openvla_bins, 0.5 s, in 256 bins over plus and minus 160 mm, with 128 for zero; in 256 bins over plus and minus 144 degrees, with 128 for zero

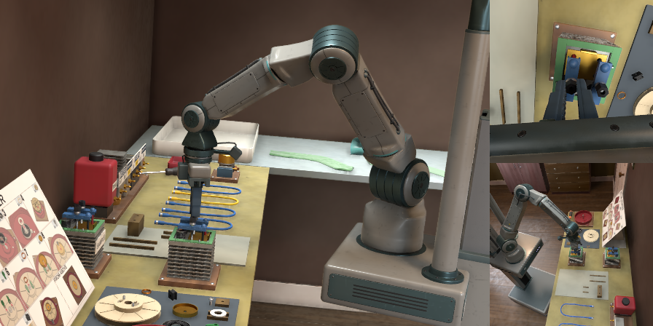R -117 111 1818, -8 97 24, 18 25 -95, 13. Base. Camera 1533, 8 -97 -24

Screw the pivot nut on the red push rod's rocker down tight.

128 128 129 124 179 141 21 128 128 128
